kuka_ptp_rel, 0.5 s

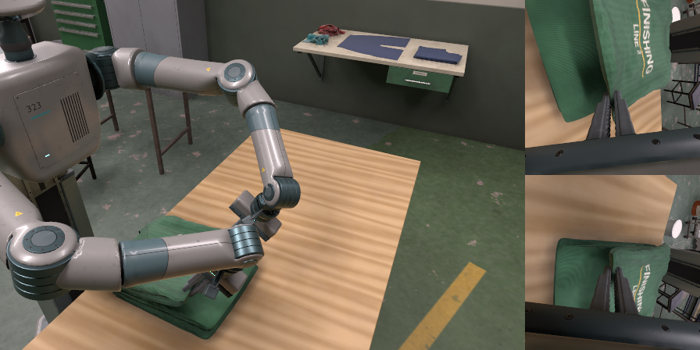R joints 80 18 -95 67 -69 102 -40, 577 -107 119, -57 0 -82, -82 0 57, 8. L joints 94 10 -126 65 -44 86 131, 575 83 119, -58 0 -82, -82 0 58, 8. Torso joints 759. Base. Camera 990 -577 872, -36 74 -57, 90 44 1

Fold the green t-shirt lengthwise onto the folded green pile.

R: PTP_REL {A1 -1.10, A2 -3.56, A3 -0.55, A4 -9.39, A5 -1.47, A6 0.94, A7 -5.91}
R: GRIP(5.0)
L: PTP_REL {A1 -3.42, A2 -2.92, A3 -0.04, A4 -9.74, A5 -0.43, A6 3.18, A7 -4.45}
L: GRIP(4.5)
